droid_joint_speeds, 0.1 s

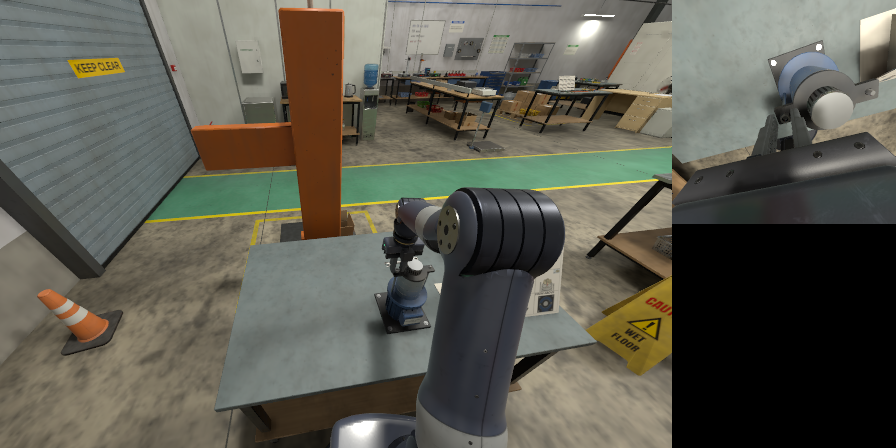R joints 0 33 82 0 64 168, 527 -2 1023, 1 0 -100, 21 -98 1, 21. Torso joints 541. Base. Camera 27 160 1580, 79 6 -61, 8 -100 0

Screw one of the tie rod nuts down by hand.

[0.02, 0.01, 0.00, 0.04, 0.00, -0.22, 0.75, 0.000, 0.000, 0.000, 0.00]
